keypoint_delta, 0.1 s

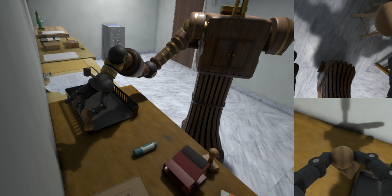R -196 349 476, -41 69 -59, -84 -3 54, 26, tips 0 -23 144, 23 85 142, 0 20 146, -23 78 145. L 773 238 552, -17 95 -25, -97 -21 -14, 126, tips 0 76 145, 23 -74 147, 0 -74 147, -23 -74 147. Camera 1285, 2 51 86, 100 -5 0

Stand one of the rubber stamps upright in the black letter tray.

R509484537474502517503504506t500511496i500500500m500483494r500500500 L500500500
